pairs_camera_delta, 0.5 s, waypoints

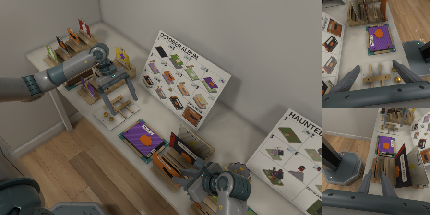R 66 246 854, -48 14 87, 70 -53 47, 30. L -169 -11 1095, 32 83 45, -71 53 -47, 117. Base. Camera 922, 5 -63 -78

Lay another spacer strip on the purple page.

R: position x=+0 y=+0 z=+0 | L: position x=-18 y=-18 z=+23 rotation rx=+1.9 ry=-2.0 rz=+1.5 | base forward=+0 left=+0 turn_left=+0.0
